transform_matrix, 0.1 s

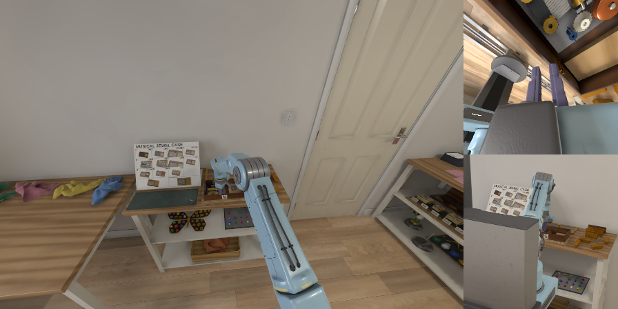R 684 173 881, 0 1 -100, 87 -49 0, 13. Base. Camera 29 175 1536, 85 -8 -52, -10 -100 0
matrix: 0.493 0.870 0.001 0.684 0.870 -0.493 0.007 0.173 0.007 -0.002 -1.000 0.881; gripper: 0.013
base: 0.000 0.000 0.000

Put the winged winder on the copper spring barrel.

matrix: 0.493 0.870 0.001 0.684 0.870 -0.493 0.005 0.173 0.005 -0.001 -1.000 0.881
base: 0.000 0.051 0.000
